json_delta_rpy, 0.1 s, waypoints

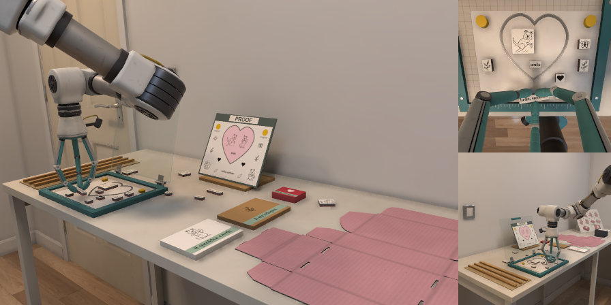R 357 -257 43, 0 0 -100, -98 -20 0, 12, tips 0 -13 199, 9 3 198, -13 9 199. Base. Camera -802 -563 394, 97 -10 -23, -11 -99 -4

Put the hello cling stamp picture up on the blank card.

{"arm": {"position": {"x": 0.0, "y": 0.3, "z": -0.3}, "rotation": {"roll": 0.0, "pitch": 0.0, "yaw": -0.1}, "grip": 0.00, "thumb": {"thumb_x": 0.0, "thumb_y": 3.1, "thumb_z": -0.9}, "index": {"index_x": -3.3, "index_y": 0.3, "index_z": -0.9}, "middle": {"middle_x": 6.9, "middle_y": -4.9, "middle_z": -2.7}}, "base": {"forward": -0.1, "left": 0.1, "turn_left": 0.0}}
